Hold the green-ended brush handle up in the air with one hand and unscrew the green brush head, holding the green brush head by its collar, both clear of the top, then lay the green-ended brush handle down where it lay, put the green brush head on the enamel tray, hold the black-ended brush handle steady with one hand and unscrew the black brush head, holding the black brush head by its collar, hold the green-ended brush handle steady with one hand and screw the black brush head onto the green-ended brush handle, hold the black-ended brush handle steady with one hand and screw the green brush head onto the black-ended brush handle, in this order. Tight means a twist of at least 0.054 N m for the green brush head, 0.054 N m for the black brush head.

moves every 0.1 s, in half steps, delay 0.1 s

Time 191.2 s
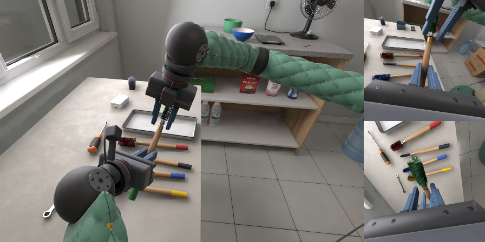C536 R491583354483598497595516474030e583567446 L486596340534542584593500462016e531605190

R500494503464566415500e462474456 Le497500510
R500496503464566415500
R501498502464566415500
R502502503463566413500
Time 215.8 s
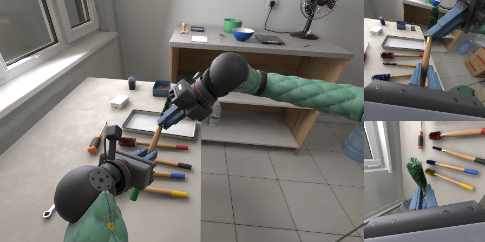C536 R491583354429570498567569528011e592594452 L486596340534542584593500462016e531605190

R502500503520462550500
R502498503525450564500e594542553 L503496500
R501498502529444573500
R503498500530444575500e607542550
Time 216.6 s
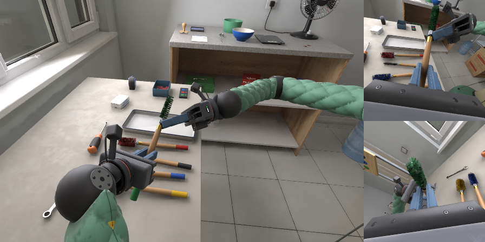C536 R492584355413501451463566566011e625606469 L486596340534543584593500463016e531604190

R502500499527448567500
R502500499527450567500
R502498499528448569500
R502498499529448570500
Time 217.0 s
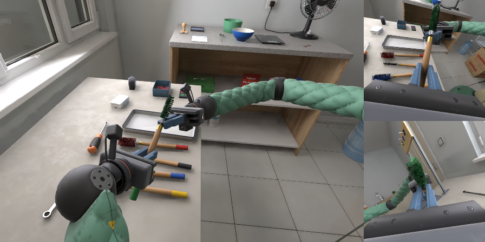C536 R492584355443477421418524552011e628608470 L486596341534543584593500463016e531604190

R500496497532446573500e415486463
R502496496533442578500
R500494497535438581500
R499496496537436584500 L503498498
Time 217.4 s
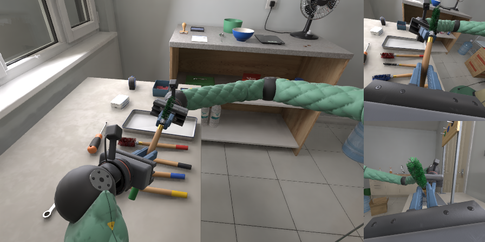C536 R492584355492479403406468515011e613606463 L486596340534542584593500462016e531604189

R501494494538434589500e368446419
R502492493538434589500 L503496498
R502492493538434589500
R504492495540434588500
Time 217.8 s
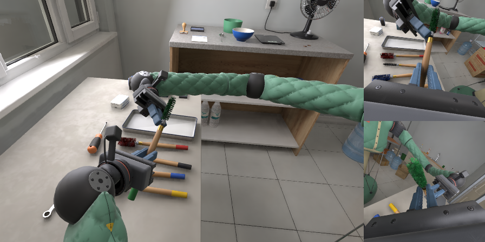C536 R491584355540515410448423464011e590595449 L486596340535541584592500462016e531605189

R504492495540434588500
R504492495539432590500
R502494496538432589500e461426464
R502494496538432589500
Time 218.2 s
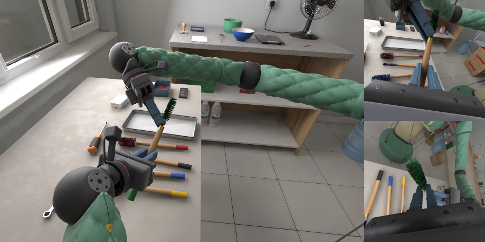C536 R491584355550566444524427435011e576580439 L486596340535541584592500461016e531605190

R503494498539434586500
R505494496537434587500
R503494498538432589500
R503494498538432589500
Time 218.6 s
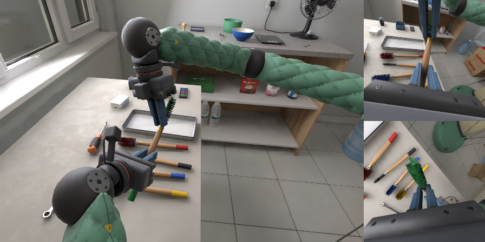C536 R492584355514597483583479449011e577567440 L486596340535541584592500461016e531605190

R503496498537432587500e548488549
R504498499537432587500
R504496499537432587500
R504498499536434585500
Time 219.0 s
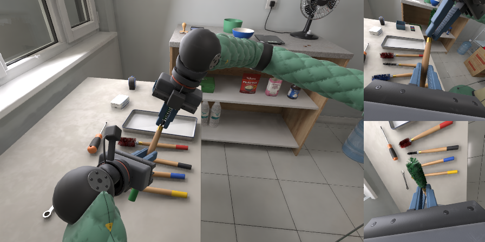C536 R492583355455589502589545496011e587563450 L486596340535542584592500462016e531605190

R504498499536436583500
R504498499530448567500e571566549
R503498498520462547500
R502498496511480524500
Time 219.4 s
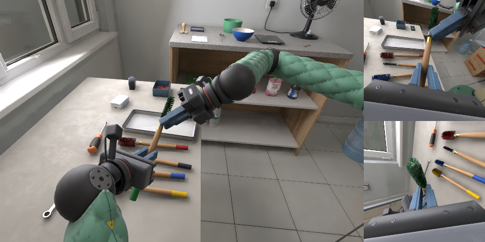C536 R492583355416554491546579540011e603572463 L486596340534543584592500462016e531604190

hold
hold
hold
R503498498497500500519
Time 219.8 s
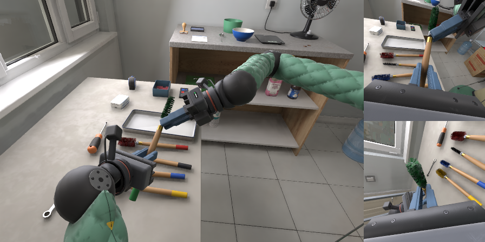C536 R492583355413548489539580545011e607575465 L486596340535542584592500462016e531604190

hold
hold
hold
R499496498499502496500
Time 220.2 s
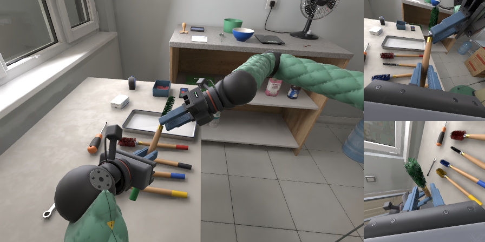C536 R492584355413548488539581544030e607576465 L486596340535542584592500462016e531604190

R498494497496512481500
R498492494490526460500
R498492494479544438500
R499494496470560423500
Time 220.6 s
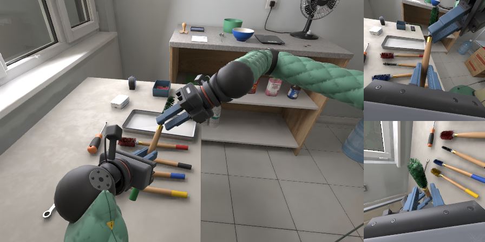C536 R492583354423564495559573534030e602572462 L486596340534542584592500462016e531604190

R500494497466568413500e403468422
R500494497466568413500
R502496499466570413500e429470431 Le499504508
R503498500466570411500e443460440 Le497506510
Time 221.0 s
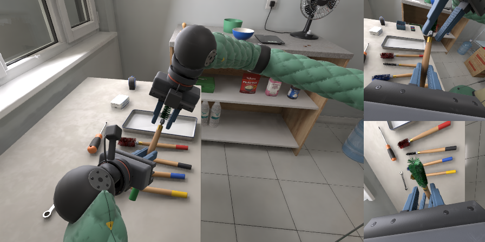C536 R491583354474597501595526483030e585565448 L486596340535542584592500462016e531603190

R501494502466568413500e456466450
R500494500465568416500
R501496502465570416500e465536463 L503496500e498508511
R501500502464570415500 Le498510514
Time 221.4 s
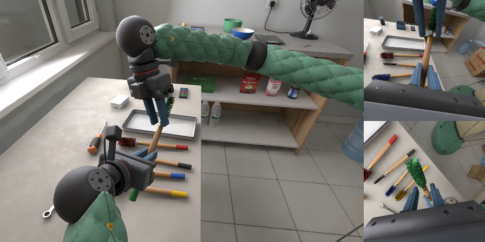C536 R491582354530592476570461440030e576559439 L486596340534542584593500462016e531603189

R502500503464568415500
R502500503464566415500
R504500502464568415500
R503502500463570413500e542588536
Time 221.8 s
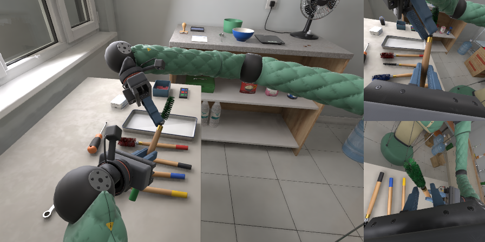C536 R490583355554553435500422437030e576571438 L486596340535542584592500462016e531604189

R506500501464570415500
R506500501464570415500
R506500501463572413500e598576569
R504500499461572414500
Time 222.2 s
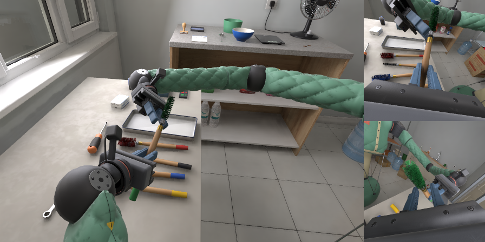C536 R491583355531505405430434474030e589587450 L486596340534542584592500462016e531604189

R504498499465568419500
R506500498467564422500
R506500498470562425500
R506502495471560427500
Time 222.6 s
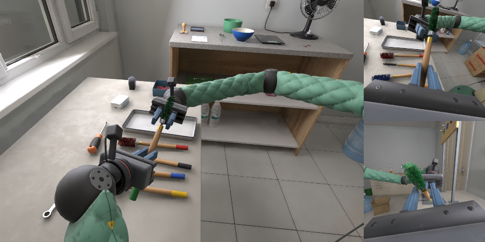C536 R491583355478478405404485525030e613597465 L486596340534542584592500462016e531604189

R506498495471558430500
R506496495474554435500
R506498495476552438500
R505498494476552438500e502550486
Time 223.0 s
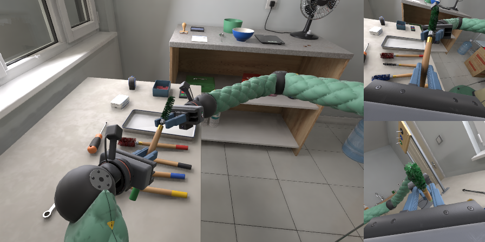C536 R491583355433484427428538558030e627601471 L486596340535542584592500462016e531604190

R505498494475552436500e478524484
R504494495475552436500e455490483
R504490495475552439500e436478478
R504494495474554435500e416476467
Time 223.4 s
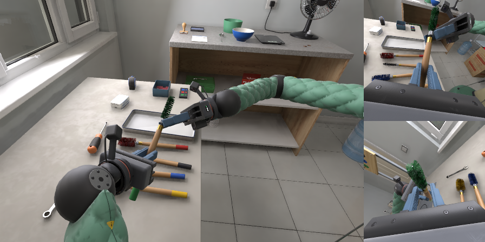C536 R491584355410510457477572566030e625605469 L486596340535542584592500462016e531604190

R505494494475556432500
R504492495474558427500
R504492495473556430500e388464436
R504492495478548439500e403466440
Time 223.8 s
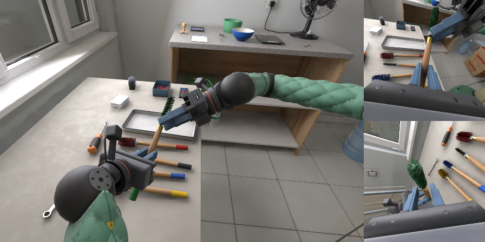C536 R492583354414550487539579547030e607600461 L486596340535542584592500462016e531604190

R504492495485536456500e428472453
R503494498492518476500e461492471
hold
hold
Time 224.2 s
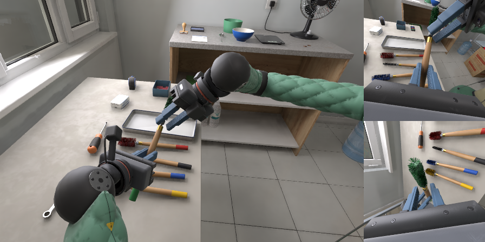C536 R492583354429571498568568528030e593594452 L486596340535542584592500462016e531604190

L503498500
hold
R499498498503500500500
R499498498503500500470 L502496499
R499498498
